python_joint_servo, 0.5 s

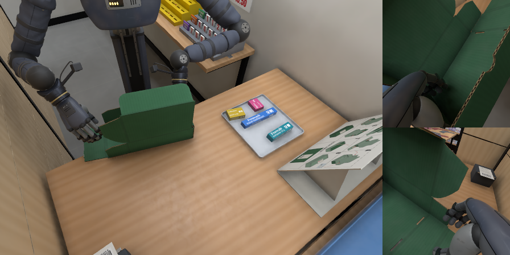R joints 5 36 -12 121 48 -70 22, 463 -178 98, -6 37 -93, 97 24 3, 51, tips 15 14 125, 21 80 125, 4 80 125, -12 81 122, -28 83 109. L joints 32 45 -71 124 5 -67 52, 433 111 26, 16 8 -98, -90 43 -11, 77, tips 15 -1 125, 21 -93 125, 4 -93 125, -13 -93 122, -27 -95 107. Torso joints 730. Base. Camera 1010 -40 734, -57 21 -79, 30 95 4
right.servo_j([0.094, 0.629, -0.201, 2.106, 0.839, -1.222, 0.380])
right.gripper.move(0.051)
right.move_thumb(0.015, 0.014, 0.125)
right.move_index(0.021, 0.080, 0.125)
right.move_middle(0.004, 0.080, 0.125)
right.move_ring(-0.012, 0.081, 0.122)
right.move_little(-0.028, 0.083, 0.109)
left.servo_j([0.553, 0.784, -1.247, 2.158, 0.090, -1.164, 0.914])
left.gripper.move(0.077)
left.move_thumb(0.015, -0.001, 0.125)
left.move_index(0.021, -0.093, 0.125)
left.move_middle(0.004, -0.093, 0.125)
left.move_ring(-0.013, -0.093, 0.122)
left.move_little(-0.027, -0.095, 0.107)
torso.move(0.730)
base.move(0.000, 0.000, 0.000)

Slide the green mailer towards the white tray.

right.move_thumb(0.015, 0.013, 0.125)
right.move_little(-0.028, 0.083, 0.110)
left.servo_j([0.553, 0.785, -1.247, 2.158, 0.090, -1.163, 0.914])
base.move(0.000, 0.000, 0.061)
